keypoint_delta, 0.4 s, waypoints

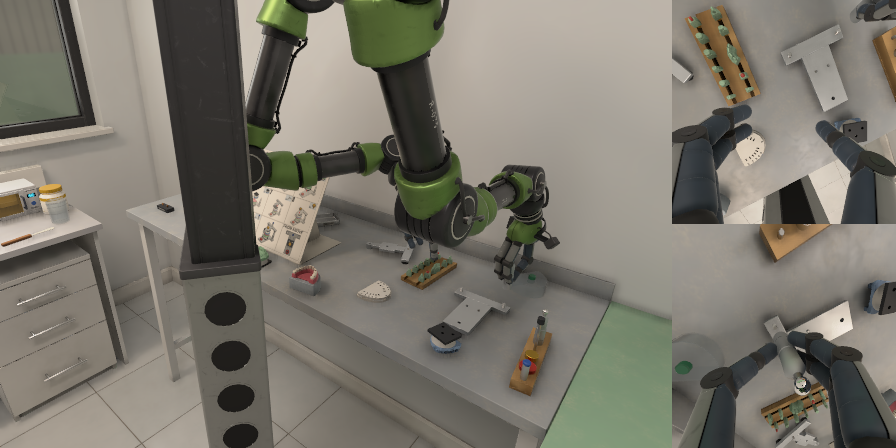R 411 536 894, -19 98 -11, -84 -22 -49, 10, tips 0 -15 145, 12 12 147, -12 13 147. L 214 488 944, 26 97 0, 31 -9 -94, 69, tips 0 44 145, 12 -43 147, -12 -43 147. Base. Camera 639, 0 41 91, 100 0 0

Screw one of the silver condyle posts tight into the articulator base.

R500529499492498495509503505t500512495i500491497m500491497 L500500500502500496499500504t500500500i500500499m500500499
